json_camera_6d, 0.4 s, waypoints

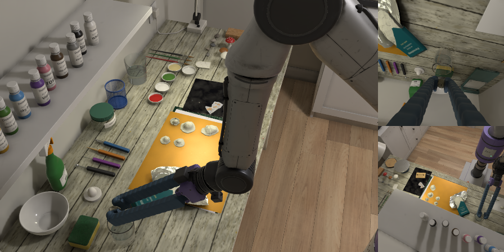R -198 238 1136, -74 34 57, -21 69 -69, 20. Camera 1131, -1 -70 -71
{"arm": {"position": [-0.198, 0.238, 1.136], "rotation": [0.635, 0.635, 0.440, -0.213, 0.691, -0.690], "gripper": 0.020}}

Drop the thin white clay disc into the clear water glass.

{"arm": {"position": [-0.195, 0.245, 1.143], "rotation": [0.633, 0.634, 0.445, -0.207, 0.692, -0.692], "gripper": 0.020}}
